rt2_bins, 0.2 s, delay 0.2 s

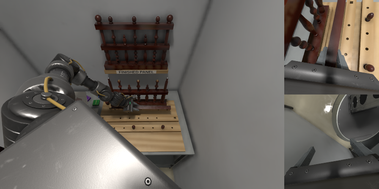R 9 -298 622, 1 2 -100, 1 100 2, 110. L 461 381 882, 53 -33 -78, -75 -60 -26, 28. Base. Head 39 50. Camera 109 49 1609, 50 41 -77, 63 -78 0

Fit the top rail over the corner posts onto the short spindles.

0 128 128 128 128 128 128 0 128 129 150 147 105 127 255 128 128 128 128 128
